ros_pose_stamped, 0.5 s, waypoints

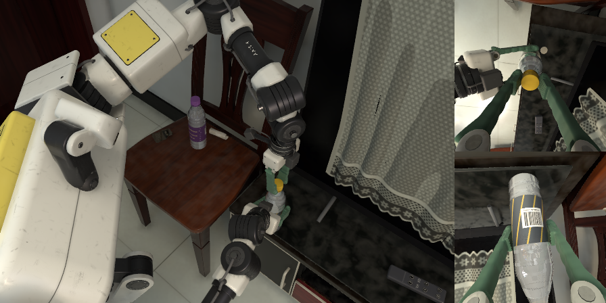R 622 235 127, 45 64 -63, -82 57 -1, 57. L 615 230 257, 2 1 -100, 72 70 3, 30. Camera 417 -420 1170, 6 65 -76, 100 -8 0
right_pose: {position: {x: 0.6218, y: 0.2346, z: 0.1268}, orientation: {x: -0.421, y: 0.798, z: 0.196, w: 0.385}}
right_gripper: {position: 0.0570}
left_pose: {position: {x: 0.6152, y: 0.2295, z: 0.2568}, orientation: {x: 0.390, y: 0.921, z: 0.011, w: 0.009}}
left_gripper: {position: 0.0305}

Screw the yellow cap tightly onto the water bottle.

right_pose: {position: {x: 0.6206, y: 0.2346, z: 0.1280}, orientation: {x: -0.421, y: 0.798, z: 0.197, w: 0.384}}
right_gripper: {position: 0.0487}
left_pose: {position: {x: 0.6149, y: 0.2303, z: 0.2545}, orientation: {x: 0.784, y: 0.621, z: 0.015, w: 0.004}}
left_gripper: {position: 0.0000}
